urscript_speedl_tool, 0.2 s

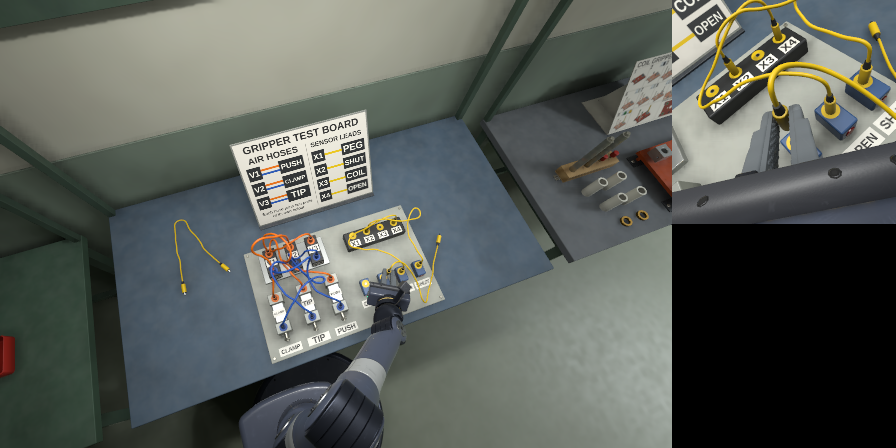R 190 971 248, 15 57 81, 98 0 -18, 13. Base. Camera 1086, 3 92 39, 100 -3 0

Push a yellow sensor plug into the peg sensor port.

speedl(in_tool([-0.095, -0.006, 0.065, 0.00, 0.00, 0.00]), a=5)
rq_move(255)
set_base([0.000, 0.000, 0.00])
